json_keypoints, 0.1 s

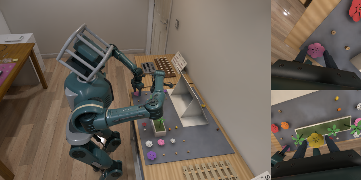R 454 46 172, 0 0 -100, 0 -100 0, 61. L 363 293 32, 0 -1 -100, 50 -87 0, 53. Base. Camera 174 -807 1000, 12 76 -64, 99 -14 2
{"right": {"points": [454.5, 45.8, 292.0, 454.2, 86.5, 172.1, 454.1, 5.6, 171.9]}, "left": {"points": [362.8, 294.1, 152.4, 381.1, 262.0, 32.6, 344.7, 324.9, 32.2]}, "base": [0.0, 0.0, 0.000]}

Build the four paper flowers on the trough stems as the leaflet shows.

{"right": {"points": [454.5, 45.8, 295.5, 454.2, 86.6, 175.6, 454.0, 5.6, 175.4]}, "left": {"points": [362.8, 294.1, 156.4, 380.2, 263.6, 36.5, 345.6, 323.5, 36.2]}, "base": [-0.2, 0.0, 0.000]}
